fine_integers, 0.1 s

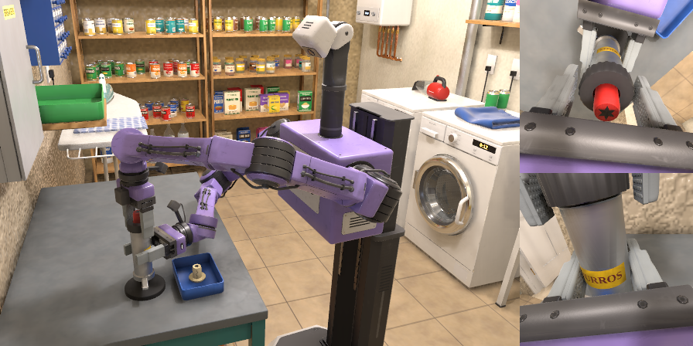R 601 16 114, 94 35 0, 35 -94 0, 50. L 583 9 183, 0 0 -100, -39 92 0, 67. Base. Camera 679 1002 720, -36 -85 -38, -92 38 1
60119,1558,11393,-20266,-3698,-20227,4983,58339,871,18251,-6257,30774,24,6748,0,0,0

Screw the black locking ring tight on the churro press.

60125,1558,11375,-20276,-3697,-20220,3970,58347,877,18258,-14667,27777,29,6747,0,-1,-1
